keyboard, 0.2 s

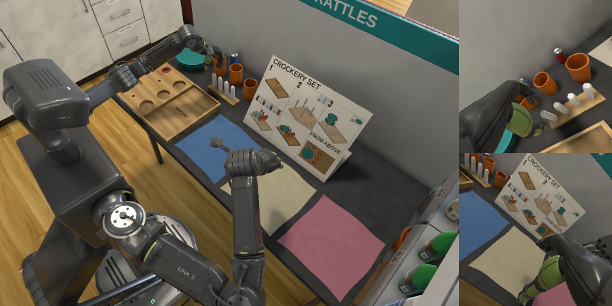R 84 753 446, -1 100 -1, 65 1 76, 96, tips 15 -12 123, 21 106 124, 4 106 125, -13 107 122, -28 104 102. L -69 826 1022, 0 100 0, -72 0 -70, 43, tips 15 -18 124, 24 -76 125, 6 -76 125, -10 -40 66, -21 -39 60. Base. Camera 1753, 0 82 57, 100 0 0

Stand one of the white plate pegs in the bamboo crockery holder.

L> f16
